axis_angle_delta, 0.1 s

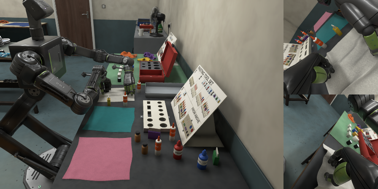R 335 136 15, 8 0 -100, -1 100 0, 28, tips 15 25 124, 21 69 125, 4 67 125, -12 65 122, -28 67 109. L 506 130 13, 9 0 -100, 0 100 0, 0, tips 14 -68 109, 20 -53 123, 5 -41 113, -13 -70 122, -28 -71 109. Base. Camera 594 -1121 620, 1 90 -44, 100 0 2

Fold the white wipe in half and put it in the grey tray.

right position: 0.0 0.0 -0.4; gripper: 1.2; thumb: 0.1 1.3 -0.3; index: 0.0 -0.5 0.0; middle: 0.0 -0.1 0.0; ring: 0.0 0.0 0.0; little: 0.0 0.0 0.0
left position: 0.0 -0.1 -0.3; gripper: 3.7; thumb: -0.1 3.8 1.5; index: -0.8 -4.6 0.1; middle: -0.1 -2.5 1.2; ring: 0.0 0.0 0.0; little: 0.0 0.0 0.0
base: 0.0 0.0 0.0
